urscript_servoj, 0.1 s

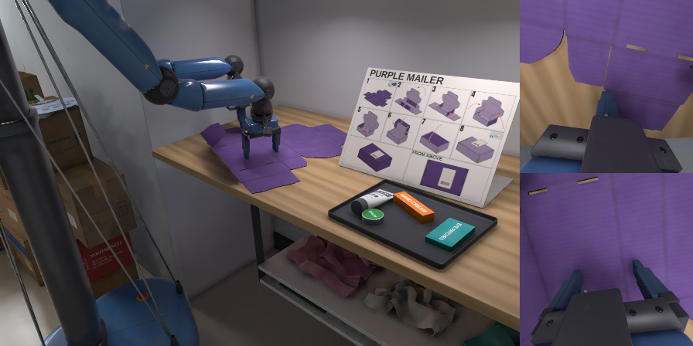R joints -14 26 56 15 -79 -79, 561 -35 18, 0 26 -97, 100 2 0, 93. L joints -1 23 64 0 -84 -89, 585 207 32, 6 0 -100, -100 0 -6, 0. Torso joints 781. Base. Camera 126 -1282 559, 29 86 -43, 93 -36 -9
servoj([-0.2477, 0.4458, 0.9850, 0.2618, -1.3770, -1.3860]) # right
rq_move(3) # right
servoj([-0.0167, 0.4100, 1.1102, 0.0017, -1.4632, -1.5530]) # left
rq_move(255) # left
set_torso([0.781])
set_base([0.000, 0.000, 0.0000])

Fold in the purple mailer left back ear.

servoj([-0.2474, 0.4470, 0.9462, 0.2643, -1.3392, -1.3958]) # right
rq_move(0) # right
servoj([0.0042, 0.5588, 0.8557, -0.0006, -1.4082, -1.5736]) # left
set_torso([0.780])
